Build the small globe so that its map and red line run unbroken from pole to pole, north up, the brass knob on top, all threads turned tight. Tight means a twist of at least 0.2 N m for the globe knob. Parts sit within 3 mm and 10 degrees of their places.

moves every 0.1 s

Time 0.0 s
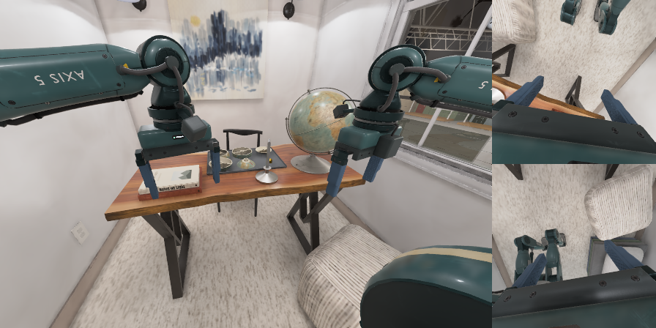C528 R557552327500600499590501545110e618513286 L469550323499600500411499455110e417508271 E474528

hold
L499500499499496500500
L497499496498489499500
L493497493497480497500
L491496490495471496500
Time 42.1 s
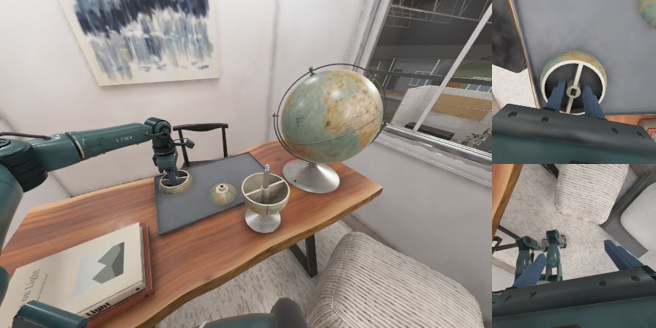C535 R604549274499600500598501481110e627511205 L430606375500600500523500403034e397540308 E512535

hold
hold
hold
L500495500
L500487500
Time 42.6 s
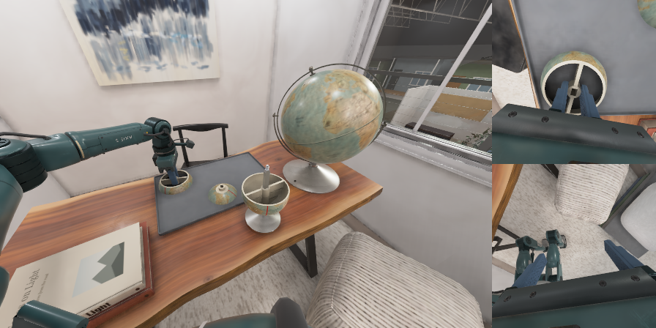C535 R604549274499600500598501481110e627511205 L430605375500600500523500403023e397540308 E512535

L502475499
L505465497500499500500
L513463492500498500500
L525466486500498500500
L533470481500497500500
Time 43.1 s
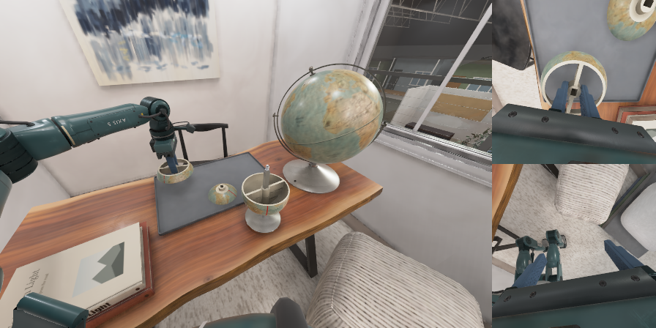C535 R604549274499600500598501481110e627511205 L436588371500600501525500403023e397534307 E512535

L537472479499497500500
L538473478499497500500e509484504
L538474478500496500500e511483505
L537474478500496500500e512487506
L538473479499496500500
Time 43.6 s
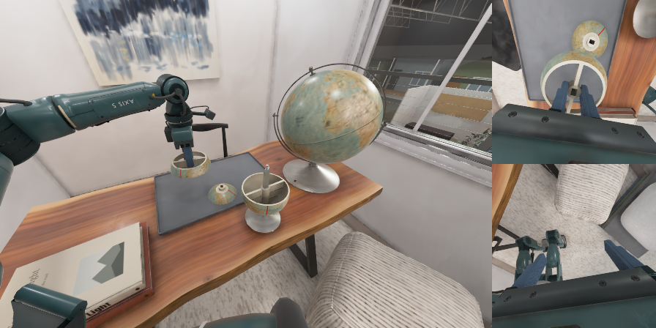C535 R604549274499600500598501481110e627511205 L457573360500600501532501405023e402527309 E512535

L538474479499496500500
L538474479500495500500
L538474478500495499500
L538473478500496499500
L539476478499496500500
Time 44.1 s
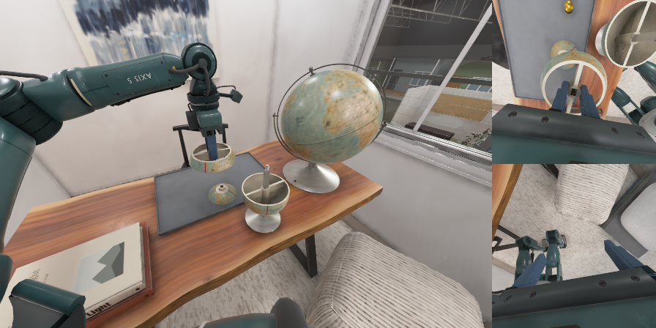C535 R604549274499600500598501481110e627511205 L478558348500600501540500408023e413518314 E512535

L540481477499496500500e529482506
L542487476500497500500e530484505
L543492475500497500500e532487505
L542496476500497500500e533490504
L540499478500497499500e531492503
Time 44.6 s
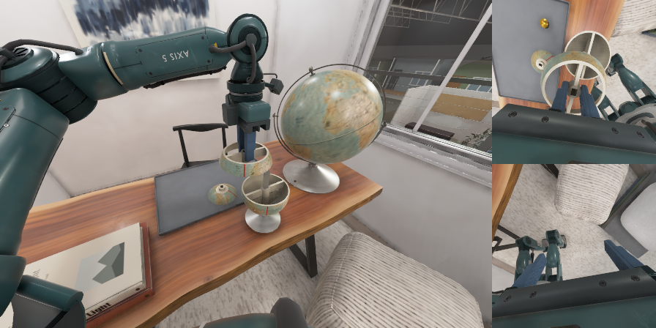C535 R604549274499600500598501481110e627511205 L502552336500600500546501411023e431510317 E512535

L532501482
L523501488500499500500
L513501493
L505501497
hold
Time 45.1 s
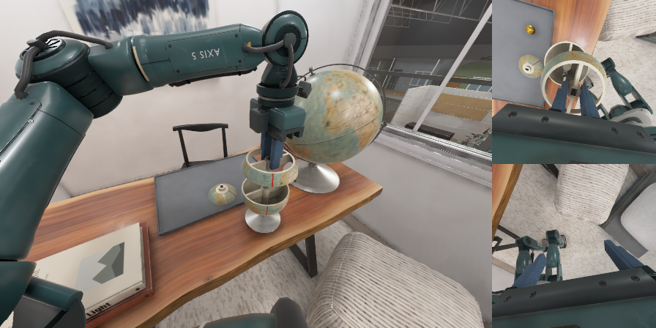C535 R604550274499600500598501481110e627511205 L513552330500600500548500412023e440509318 E512535

hold
hold
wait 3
L500501506
L500503511
L500504514
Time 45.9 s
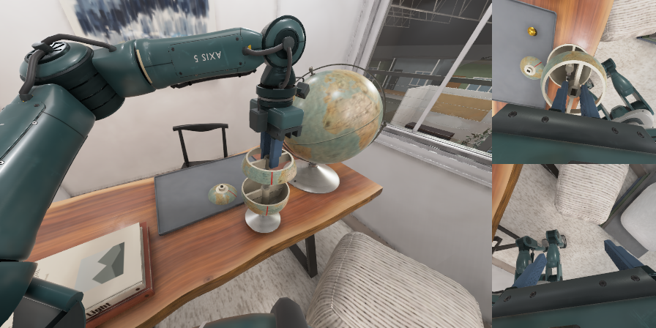C535 R604549274499600500598501481110e627511205 L513553333500600500548500412023e440510318 E512535

L500505514499500499500
L500508509
L500510503
L500509500
L500508500
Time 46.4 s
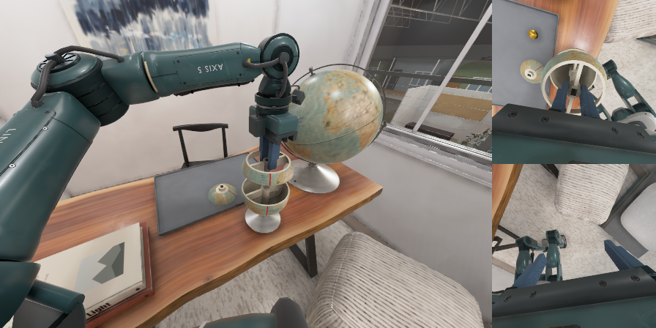C535 R604549274499600500598501481110e627511205 L513558336501600499548499412023e440513320 E512535

L500506500
L500504500
L500502500
hold
hold
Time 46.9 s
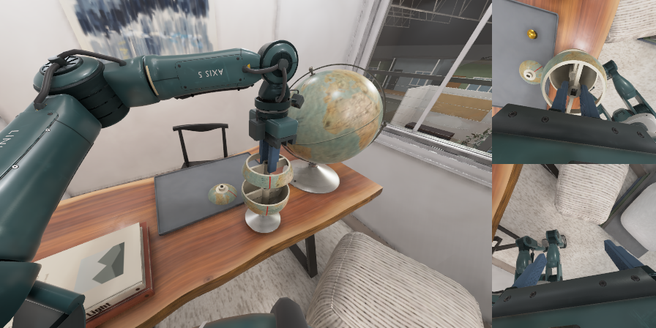C535 R604549274499600500598501481110e627511205 L513559336501600499548499412023e440514320 E512535

L500510500
L500521500
L500527500
L500527500
L500522500
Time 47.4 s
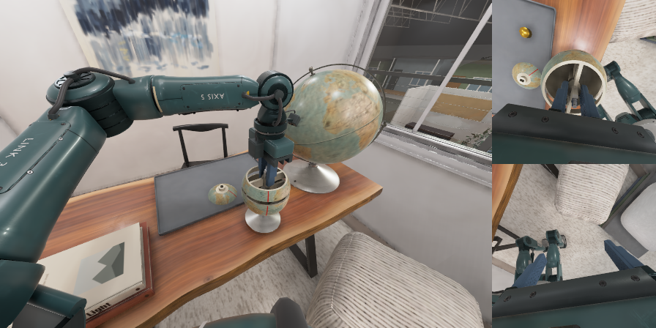C535 R604549274499600500598501481110e627511205 L513572336501600499548499412023e439518322 E512535

L501513500
L501505500
hold
hold
L500502500500499500513
hold
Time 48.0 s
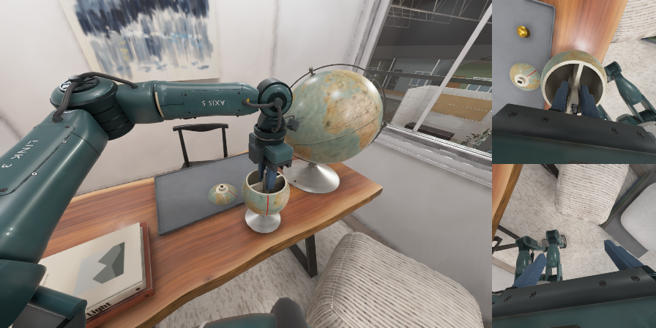C535 R604549274499600500598501481110e627511205 L513574336501600500549500413028e439520322 E512535

L500501500500500500500
hold
L500494500
L500485500
L500475500
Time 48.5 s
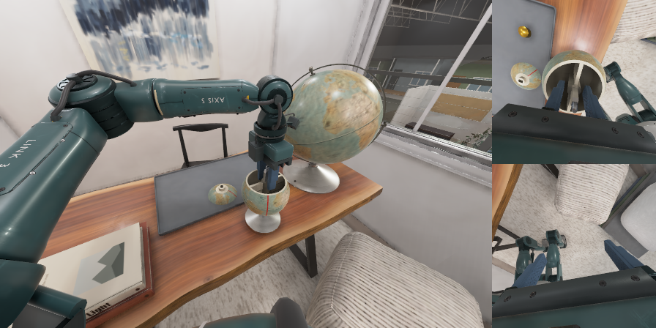C535 R604549274499600500598501481110e627511205 L513571336501600500549499413036e439519322 E512535

L500466500
L497461502500499500500
L492460506500497500500e499480492
L483474513500490501500
L472497522500480501500
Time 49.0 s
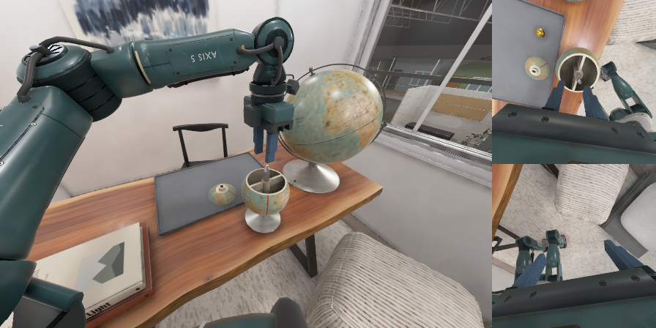C535 R604549274499600500598501481110e627511205 L509552339500600500555500416036e438510318 E512535

L467519526499472500500
L469533524499466500500
L473539521500463500500
L475541519500462500500
L475541519500463501500
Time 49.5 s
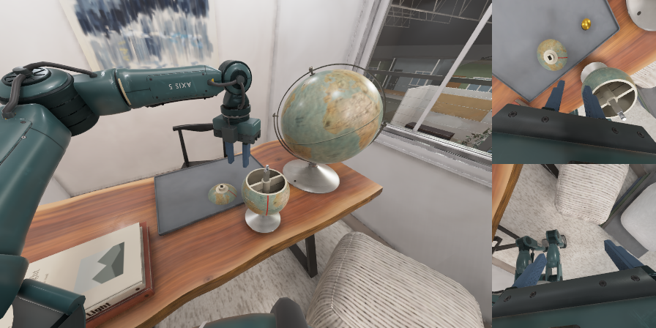C535 R604549274499600500598501481110e627511205 L492569351501600499594499466036e425518318 E512535

L475542520500464501500
L476540519500468500500
L478537517500475500500e489512499
L482530514500483500500
L487521510500491500500
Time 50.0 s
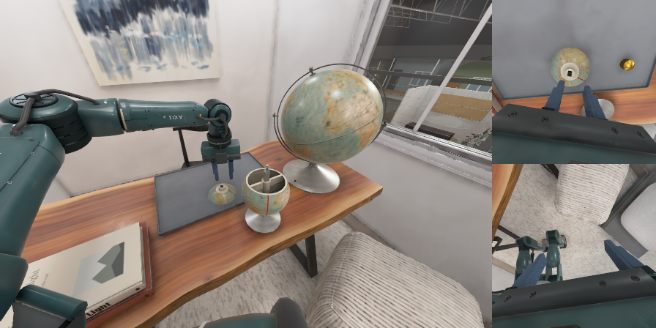C535 R604549274499600500598501481110e627511205 L480590360500600499598500519036e418526318 E512535

L492512506
L497505502
hold
hold
hold
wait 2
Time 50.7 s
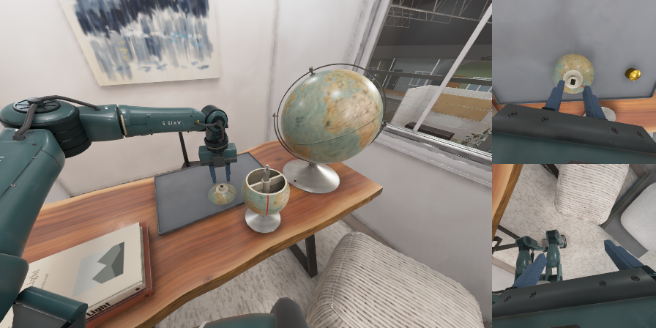C535 R604549274499600500598501481110e627511205 L478593362500600500598500521036e418527318 E512535

L500506500500499500500
L499512500500498500500
L499515499
L499515499501499501500
L500514500
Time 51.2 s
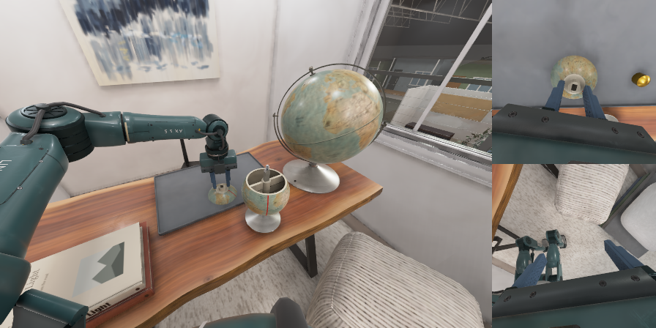C535 R604549274499600500598501481110e627511205 L477600362499600500597500523036e418530319 E512535

L501511500
L500507500
hold
hold
hold
L500499500500500500464
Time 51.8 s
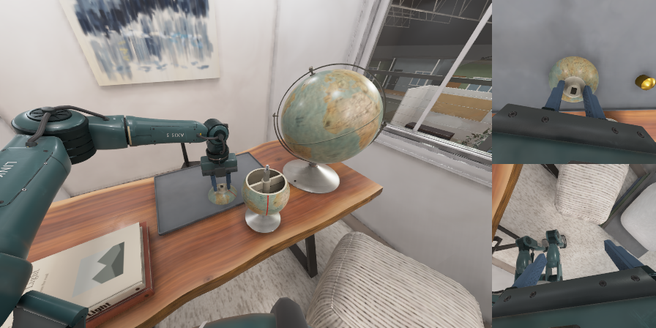C535 R604549274499600500598501481110e627511205 L477602362499600500597500523036e418531319 E512535

hold
L500500500
hold
hold
hold
L500496500
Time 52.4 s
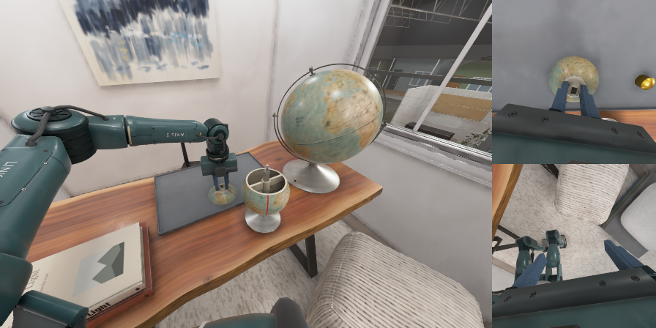C535 R604549274499600500598501481110e627511205 L477602362499600500597501523023e418531319 E512535

L500487500
L500475500500502499500
L501465499500507500500
L504458497500513500500
L508455494500518500500
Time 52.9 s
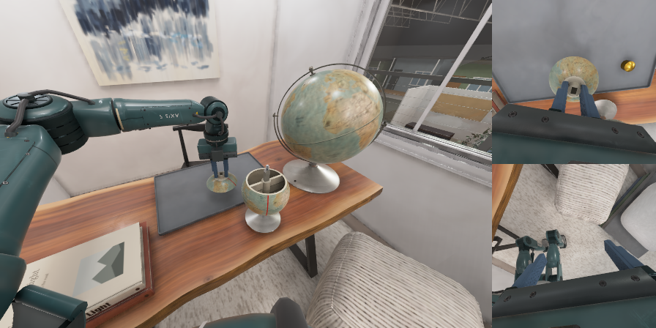C535 R604549274499600500598501481110e627511205 L479585361500600500600500509023e417525318 E512535

L510453492500522500500
L512452491500526500500
L513452490500529500500e510479497
L514453489500530500500e512479497
L518456487500530500500e515481498
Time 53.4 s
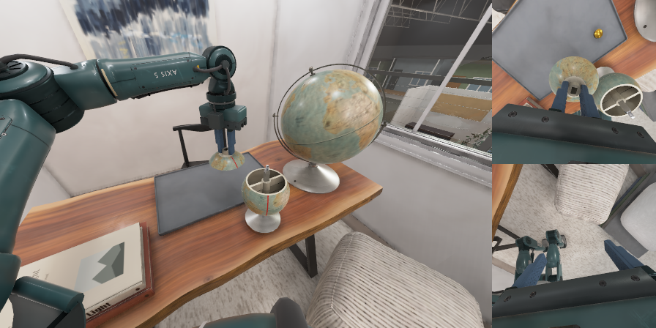C535 R604549274499600500598501481110e627511205 L486558355500600500591500458023e422515316 E512535

L524462482500530500500
L530472477501529500500
L536485473500527500500
L537494472500523500500
L535500473500519500500
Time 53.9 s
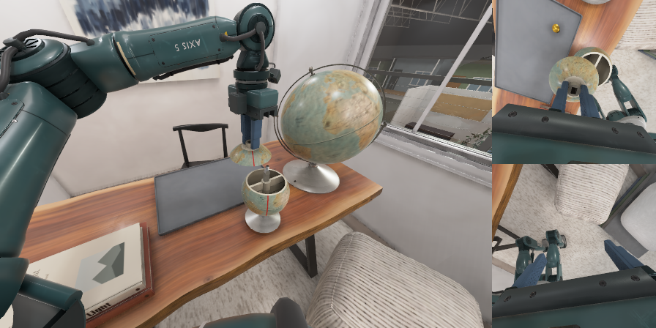C535 R604550274499600500598501481110e627511205 L504548342500600501559501419023e434509317 E512535

L529501477500515499500
L521501484500509499500
L512500491500504500500
L505500497
L501500500
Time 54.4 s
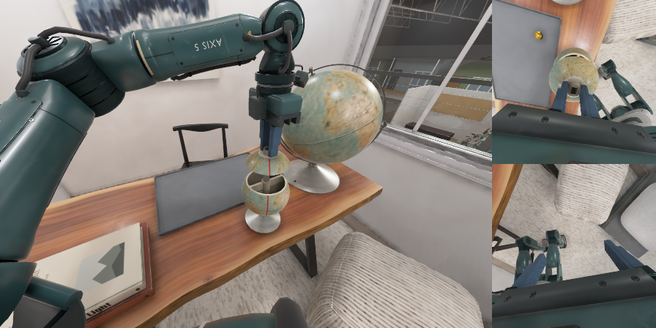C535 R604550274499600500598501481110e627511205 L513548336500600501548500413023e441508318 E512535

hold
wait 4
L500504500
L501509500
L501512500
L500512499
